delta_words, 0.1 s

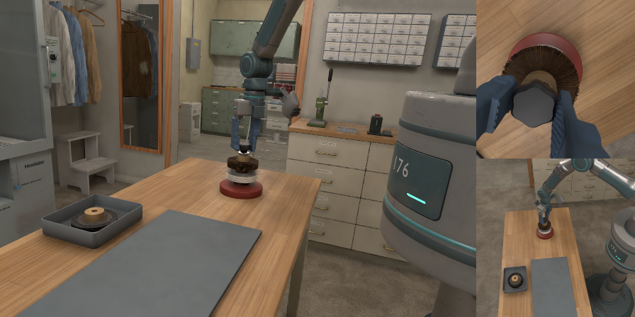R 55 236 1003, 1 100 0, 93 -1 36, 40. Base. Camera 1202, 2 26 96, 100 -7 0

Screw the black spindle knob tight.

R left 1 cw 1 close 11 B500500500
